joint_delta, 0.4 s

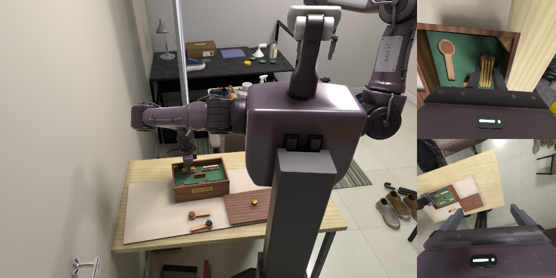R joints 159 8 -139 83 -77 70 141, 476 -121 1457, 0 0 -100, 0 -100 0, 110. L joints 52 70 -89 90 -55 -13 -150, 386 412 899, 0 1 -100, 97 25 1, 29. Torso joints 920. Base. Camera -655 174 1878, 80 10 -60, 10 -99 -3

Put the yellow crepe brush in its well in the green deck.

R500499499499500500500500 L496494498491506502496471
